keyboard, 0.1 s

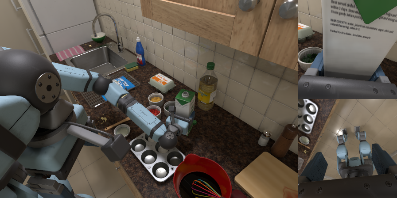R -151 282 166, 0 100 0, -16 0 -99, 94. L 105 625 608, 52 0 86, 86 0 -52, 67. Camera 1667, -6 65 76, 100 10 0

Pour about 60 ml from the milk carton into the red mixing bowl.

L> a1 r9 s3 x2
